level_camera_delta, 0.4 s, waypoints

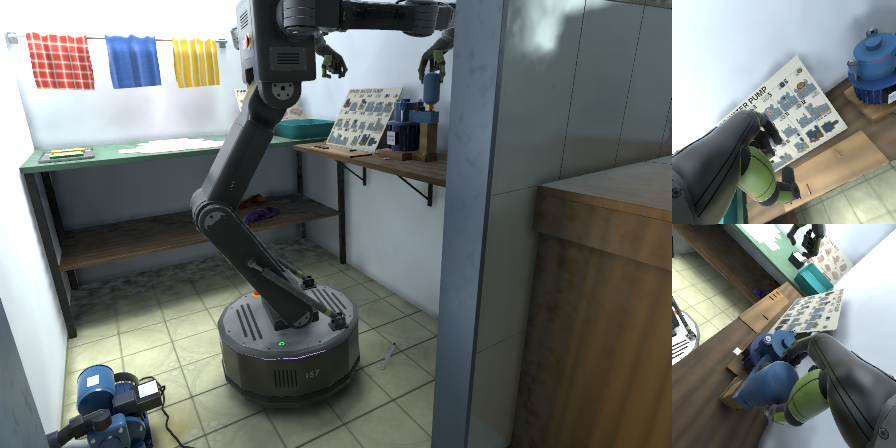R 338 -21 1512, 0 100 -1, -62 1 78, 54, tips 14 9 125, 23 78 125, 6 79 125, -10 40 64, -22 40 58. L -5 -37 1765, 0 100 0, -86 0 -51, 20, tips 17 -23 106, 17 -71 107, 6 -44 74, -9 -40 66, -22 -39 60. Base. Camera 1027, -1 32 95, 100 3 0

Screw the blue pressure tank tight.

R502500498501582499481t502523498i499490499m500490498r500500496l501500496 L501499498500500500499t500500500i500500500m500500500r500500500l500500500 B500500500
